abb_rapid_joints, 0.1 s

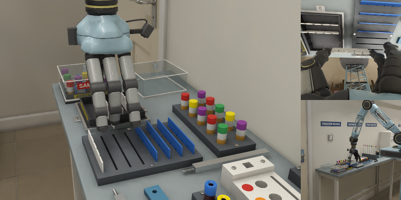R joints -22 40 -16 120 24 24 81, 608 84 87, -1 -1 -100, -5 -100 1, 117, tips 0 -72 176, 30 102 173, 0 68 178, -30 101 173. Torso joints 591. Camera 439 -536 370, 36 84 -41, 92 -39 1
MoveAbsJ [-22.4,39.6,-16.0,119.7,23.6,24.2,80.9], vmax, fine, tool0;
g_MoveTo 117.0;
Set_thumb [0.0,-72.4,175.7];
Set_index [30.3,101.6,173.0];
Set_middle [0.0,67.9,177.8];
Set_ring [-30.3,100.7,172.9];
Set_torso [591.2];

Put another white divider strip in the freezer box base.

MoveAbsJ [-27.2,41.1,-16.8,116.5,24.2,26.1,85.2], vmax, fine, tool0;
g_MoveTo 101.9;
Set_thumb [0.0,-66.3,176.4];
Set_index [30.3,101.0,173.3];
Set_middle [0.0,58.3,178.3];
Set_ring [-30.3,100.1,173.2];
